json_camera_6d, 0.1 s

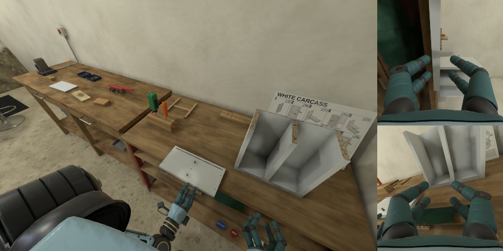R 246 321 473, 33 -62 71, 90 44 -3, 40, tips 18 -28 131, 19 28 131, -19 28 131, -19 -28 131. L 8 288 628, 50 -59 63, 0 -73 -68, 36, tips 19 26 131, 19 -26 131, -19 -26 131, -19 26 131. Base. Head 34 43. Camera 656, 0 -73 -68
{"right": {"position": [0.246, 0.321, 0.473], "rotation": [0.292, -0.647, -0.705, 0.898, 0.439, -0.031], "gripper": 0.040, "thumb": [0.018, -0.028, 0.131], "index": [0.019, 0.028, 0.131], "middle": [-0.019, 0.028, 0.131], "ring": [-0.019, -0.028, 0.131]}, "left": {"position": [0.008, 0.288, 0.628], "rotation": [-0.866, -0.339, 0.368, -0.004, -0.731, -0.682], "gripper": 0.036, "thumb": [0.019, 0.026, 0.131], "index": [0.019, -0.026, 0.131], "middle": [-0.019, -0.026, 0.131], "ring": [-0.019, 0.026, 0.131]}, "base": [0.000, 0.000, 0.000], "head": [0.593, 0.745]}

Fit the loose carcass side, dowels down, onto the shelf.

{"right": {"position": [0.246, 0.321, 0.473], "rotation": [0.292, -0.647, -0.705, 0.898, 0.439, -0.031], "gripper": 0.040, "thumb": [0.018, -0.028, 0.130], "index": [0.019, 0.029, 0.131], "middle": [-0.019, 0.028, 0.131], "ring": [-0.019, -0.028, 0.131]}, "left": {"position": [0.022, 0.279, 0.651], "rotation": [-0.866, -0.339, 0.368, -0.002, -0.734, -0.679], "gripper": 0.036, "thumb": [0.019, 0.026, 0.131], "index": [0.019, -0.026, 0.131], "middle": [-0.019, -0.026, 0.131], "ring": [-0.019, 0.026, 0.131]}, "base": [0.000, 0.000, 0.000], "head": [0.592, 0.745]}
